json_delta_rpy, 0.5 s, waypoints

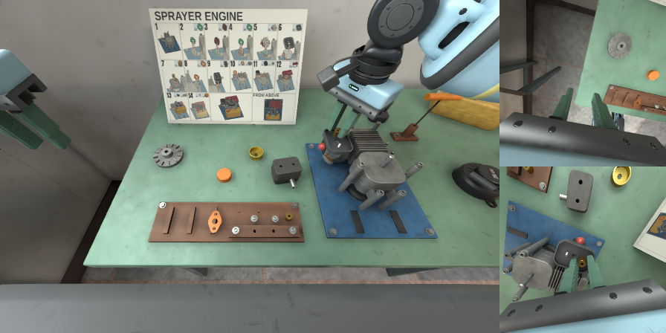R 519 -197 114, 1 0 -100, 81 58 1, 18. L 413 319 188, 0 0 -100, 0 -100 0, 36. Base. Head 0 54. Camera 212 0 398, 58 0 -81, 0 -100 0

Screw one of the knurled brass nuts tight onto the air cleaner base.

{"right": {"position": {"x": -0.2, "y": -0.2, "z": 1.0}, "rotation": {"roll": -0.2, "pitch": 0.4, "yaw": 62.8}}, "left": {"position": {"x": 0.1, "y": -0.5, "z": -0.2}}, "base": {"forward": 0.1, "left": -0.2, "turn_left": 0.0}}
